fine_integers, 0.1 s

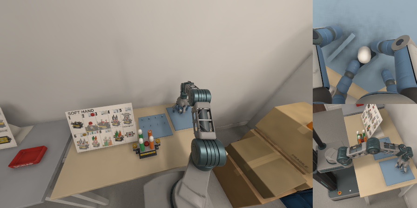R 683 -203 32, 0 0 -100, -4 100 0, 108, tips 0 -64 158, 28 0 157, 0 64 158, -28 0 157. Base. Camera 23 148 748, 73 -13 -67, -17 -99 0
68314,-20306,3215,-663,31401,68,10828,0,-6362,15786,2831,0,15750,0,6365,15789,-2760,0,15712,0,0,0

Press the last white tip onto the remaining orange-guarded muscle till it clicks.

68304,-20310,2812,-659,31368,53,10858,0,-6372,15742,2839,0,15745,0,6406,15788,-2810,0,15713,-1,6,-1
